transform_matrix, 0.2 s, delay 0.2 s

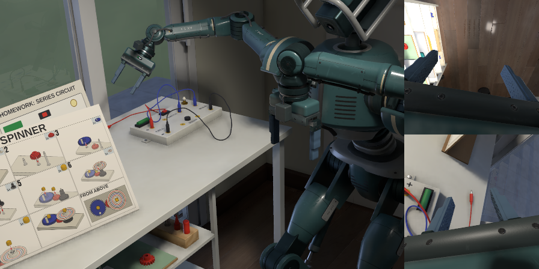R 344 -705 938, 71 0 -70, 52 -67 53, 63. L 396 130 1006, 0 0 -100, 0 100 0, 110. Base. Camera 1313 989 1615, -55 -72 -41, -78 63 -6
right matrix: 0.470 0.518 0.714 0.344 0.740 -0.672 0.000 -0.705 0.481 0.529 -0.700 0.938; gripper: 0.063
left matrix: -1.000 0.000 0.000 0.396 0.000 1.000 -0.001 0.130 0.000 -0.001 -1.000 1.006; gripper: 0.110
base: 0.000 0.000 0.000

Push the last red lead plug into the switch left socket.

right matrix: 0.626 0.202 0.753 0.363 0.224 -0.972 0.075 -0.749 0.747 0.122 -0.653 0.875; gripper: 0.070
left matrix: -1.000 -0.001 0.000 0.396 -0.001 1.000 -0.001 0.130 0.000 -0.001 -1.000 1.006
